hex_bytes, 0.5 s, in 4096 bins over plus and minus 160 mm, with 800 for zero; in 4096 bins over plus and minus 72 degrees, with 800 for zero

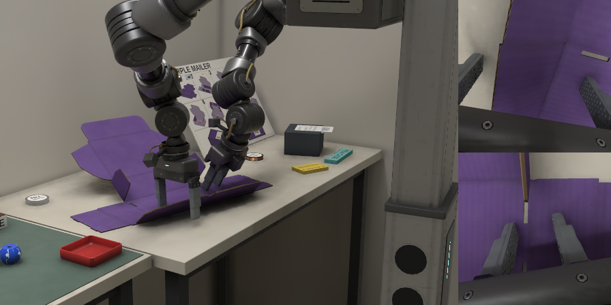R -41 522 1713, -40 87 29, 58 -1 82, 40. L -113 521 1505, 5 100 -5, -68 7 73, 109. Base. Camera 540, 0 25 97, 100 0 0

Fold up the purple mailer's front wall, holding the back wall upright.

81C88281884B7FC775A237057658208067F67660047FF800801
